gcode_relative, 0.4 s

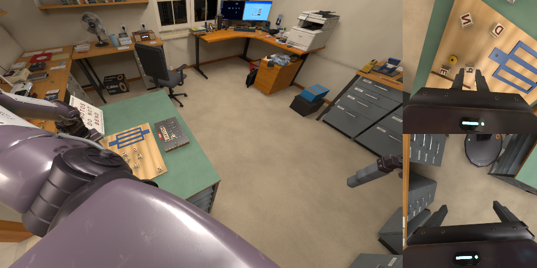R 387 -217 380, 0 0 -100, 0 100 0, 110. L 122 716 56, 0 1 -100, 100 -6 0, 26. Base. Head 35 50. Camera 116 47 661, 52 37 -77, 57 -82 0

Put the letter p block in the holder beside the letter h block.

T1 G91 G1 X-0.3 Y-0.4 Z0.0
T2 G91 G1 X-1.3 Y-2.0 Z-16.8 A0.0 B0.1 C0.9 S25.5
